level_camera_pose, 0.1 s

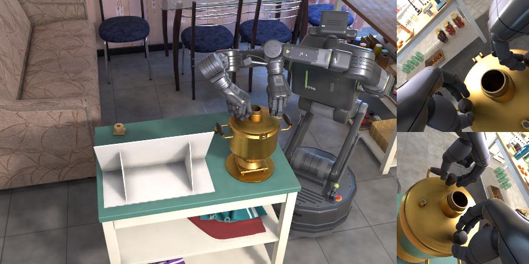R 148 983 1305, 0 100 0, 94 0 -33, 23, tips 15 28 125, 24 66 125, 6 66 125, -10 40 66, -22 39 60. L 280 983 1335, 0 100 0, -19 0 98, 24, tips 15 -27 125, 24 -67 125, 7 -66 125, -10 -40 66, -21 -39 60. Base. Camera 1975, 0 63 77, 100 0 0
R537746576500600500594500467023t500500500i500500500m500500500r500500500l500500500 L570746584500600500481500598024t500500500i500500500m500500500r500500500l500500500 B500500500

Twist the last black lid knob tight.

R537746576499600501588501452005t502518495i499493498m499493497r500500497l501501499 L570746584500600500497500600005t502485495i499506499m499505497r500500497l501500497
